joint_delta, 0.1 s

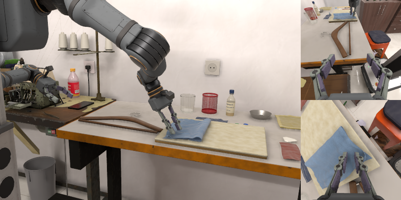R joints -29 58 109 24 -84 -18, 311 -515 52, -3 -49 -87, -66 67 -35, 21. L joints 14 2 78 63 -102 85, 451 29 107, -19 -86 -47, -98 21 0, 90. Torso joints 777. Camera -687 -624 408, 95 20 -24, 21 -98 1

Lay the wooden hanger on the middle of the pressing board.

R510535507536490509500
